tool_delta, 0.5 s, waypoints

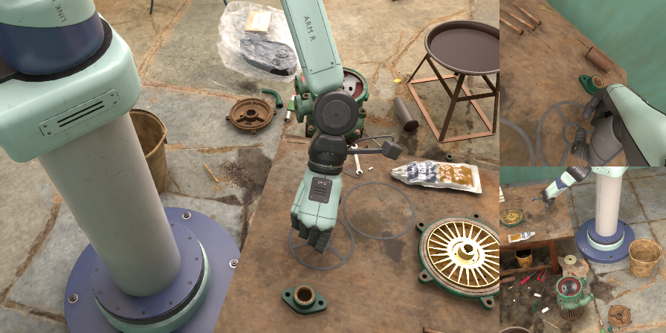R 86 755 452, 0 100 0, -30 0 -95, 7, tips 18 31 106, 18 62 108, 6 44 74, -10 40 66, -22 39 59. Camera 1187, -5 77 64, 100 6 0

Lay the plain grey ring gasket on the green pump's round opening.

R512447497500500431501t500500501i500501500m500500500r500500500l500500500
